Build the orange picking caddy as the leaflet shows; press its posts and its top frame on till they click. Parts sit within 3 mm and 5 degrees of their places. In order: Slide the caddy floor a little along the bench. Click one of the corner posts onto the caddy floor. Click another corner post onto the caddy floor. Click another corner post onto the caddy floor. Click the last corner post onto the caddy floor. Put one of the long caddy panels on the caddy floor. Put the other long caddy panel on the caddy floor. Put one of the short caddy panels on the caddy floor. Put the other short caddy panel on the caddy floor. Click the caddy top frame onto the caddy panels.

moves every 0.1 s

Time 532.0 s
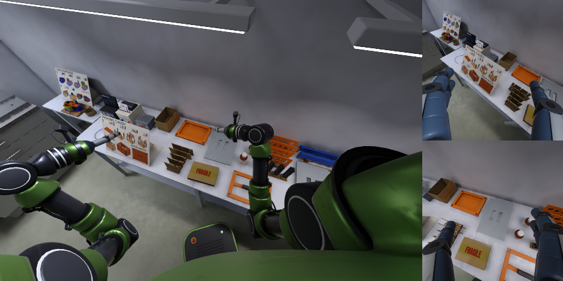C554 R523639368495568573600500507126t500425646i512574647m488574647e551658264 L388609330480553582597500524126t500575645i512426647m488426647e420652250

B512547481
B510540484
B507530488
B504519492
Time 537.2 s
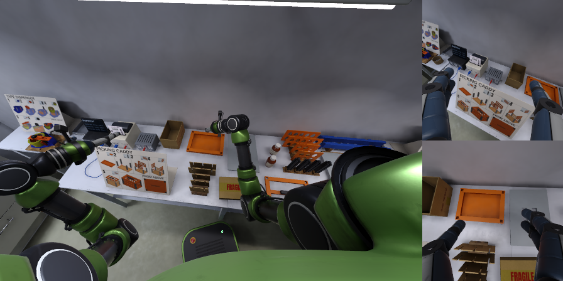C554 R507659380500587550600499502091t500446647i512555648m488555648e543655278 L388609330480553582597500524126t500575645i512426647m488426647e416652250

R463546528481503499500t500518500i500486500m500486500
R463546528481503500500t500493498i500505498m500505498
R464547528481503500500
R469551525483503500500i500508499m500508499
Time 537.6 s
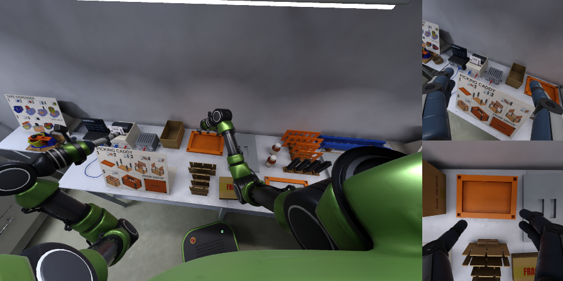C554 R494676390502596528600498498094t500444646i512555647m488555647e537649293 L388609330480553582597500524126t500575645i512426647m488426647e416652250

R474555521486503500500
R483560513491502500500
R491561507
R497558501499500501500
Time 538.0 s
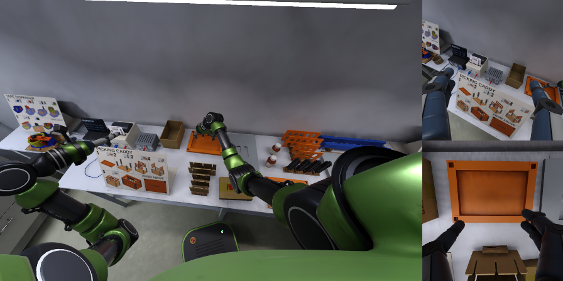C554 R488697394504598517600497496099t500442645i512557647m488557647e533644302 L388609330480553582597500524126t500575645i512426647m488426647e417652250

R500552499500500501500
R502542499
R502533499
R501523500
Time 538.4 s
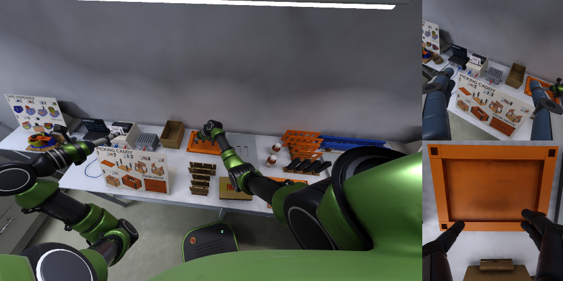C554 R487712394503599517600498496099t500442645i512557647m488557647e532643303 L388609330480553582597500524126t500575645i512426647m488426647e416652250

R501515499
R501508499
R501504498
hold
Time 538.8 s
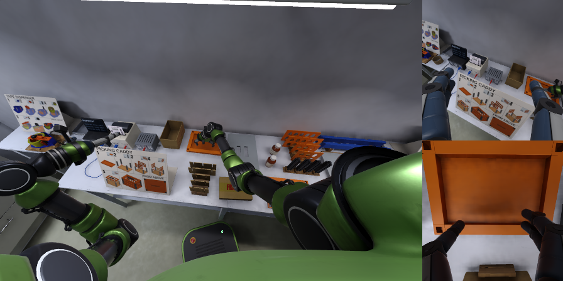C554 R488715394503598517600498496099t500442645i512557647m488557647e532643304 L388609330480553582597500524126t500575645i512426647m488426647e416652250

R501500499
hold
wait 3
R501501499
R501504499
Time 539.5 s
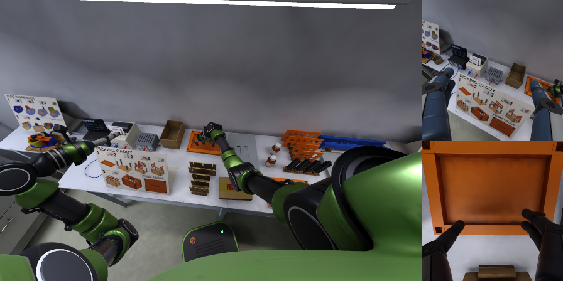C554 R488716394503598517600498496099t500442645i512557647m488557647e532643304 L388609330480553582597500524126t500575645i512426647m488426647e416652250

R501506499
R501507499
R501506499
R501506499
